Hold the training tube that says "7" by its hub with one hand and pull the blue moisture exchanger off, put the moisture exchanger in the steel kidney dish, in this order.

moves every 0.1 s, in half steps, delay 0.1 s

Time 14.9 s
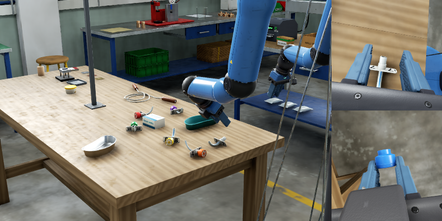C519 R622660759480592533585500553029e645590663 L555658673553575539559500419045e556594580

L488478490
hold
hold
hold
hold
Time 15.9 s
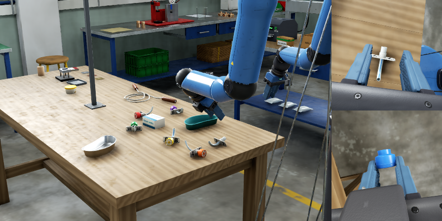C519 R613662758478592531583501556029e638590662 L546652667552576540562499421045e553595574

B502536548
B501527536
B501513517
B501508513
B504516525
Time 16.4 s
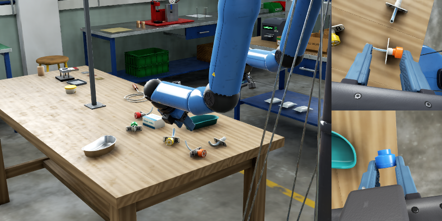C519 R571660743476592530574498567029e613590654 L518652643547574548573499431045e542595554

B507529541
L484502491 B509537549
B509538549
B508530539
B504515520
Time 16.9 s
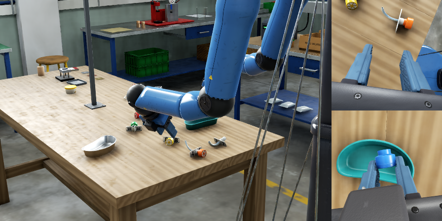C519 R535661729471592524563500577029e588590645 L497652622538575554582499443045e532595536

B502508512
B506513522
B512525539
B516533549
B516536551
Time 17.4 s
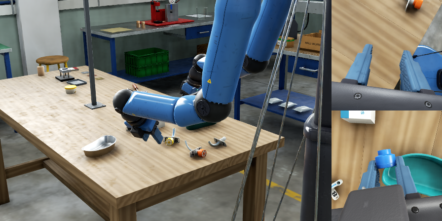C519 R513662718466592520555502583029e571590638 L487651609531576557587500451045e526595524

B511532545
B507518524
B504508512
B508509521
B516518537
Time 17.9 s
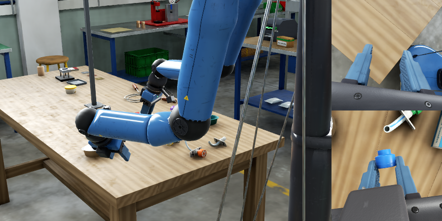C519 R476660693467593518544498590029e548590625 L463652580526574562593499463045e518595507

B522528547
B523532549
B520529543
B512519527
hold
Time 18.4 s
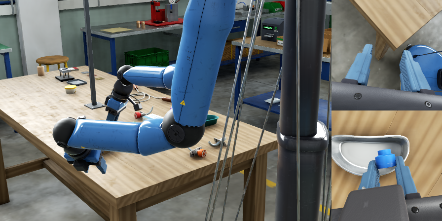C519 R438662668465593512529499596029e522590611 L444653555516575565598498479045e511595489

hold
hold
hold
hold
hold
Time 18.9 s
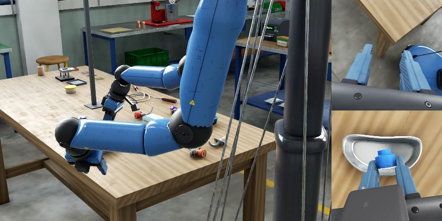C519 R440661667462592510527501596029e520590610 L448651554513575564598500480045e512595488

hold
hold
hold
hold
R502526510 B500499500
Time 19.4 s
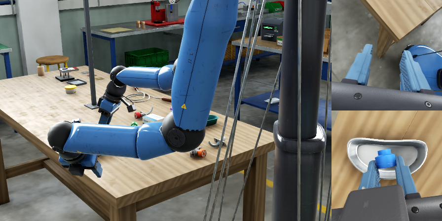C519 R437660664463592511527499596029e519590609 L445652551514575565598499480045e511595487

R498548509500502500500
R497554507500502500500
R501552504500502500500
R505548503
R506546501
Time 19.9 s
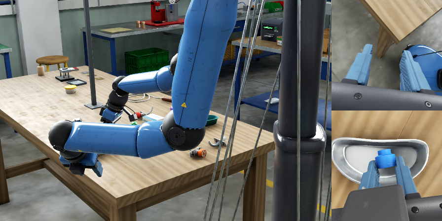C519 R437672667463592511529500596029e516588613 L444652552514575565598499480045e511595487

R504536501
R502524500
R498510500
hold
hold
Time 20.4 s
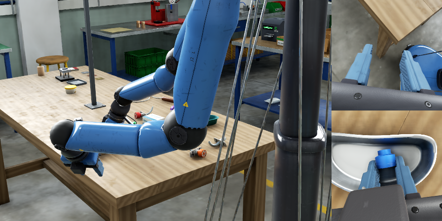C519 R438680667463592511529500596029e512585616 L445652553514575565598499480045e511595487

hold
hold
hold
R498500500
hold
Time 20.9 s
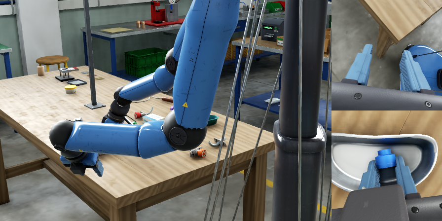C519 R438681667463592511529500596029e512585616 L445652552514575565598499480045e511595487

hold
hold
R500502500500500500510
hold
hold
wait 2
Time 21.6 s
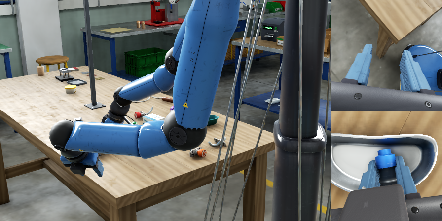C519 R438681667463592511529500596032e512585616 L445652552514575565598499480045e511595487

hold
R500490500
R500474500
R500456500
R502438500
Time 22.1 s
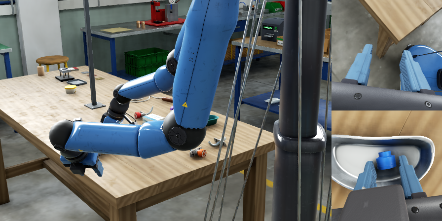C519 R438677667463592511529500596039e513586615 L445652552514575565598499480045e511595487

R500424500
R500414500
R500420500
R500440500
R498462500
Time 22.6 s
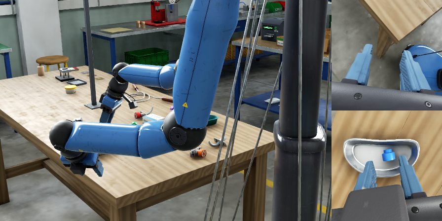C519 R438656667463592511529500596039e520590610 L445652552514575565598499480045e511595487

hold
R500498500
hold
hold
hold
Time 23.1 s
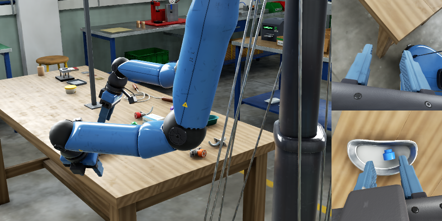C519 R438653667463592511529500596039e520590609 L445652552514575565598499480045e511595487

hold
hold
hold
hold
hold
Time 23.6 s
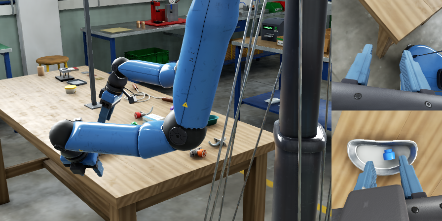C519 R438653667463592511529500596039e520590609 L445652552514575565598499480045e511595487

done
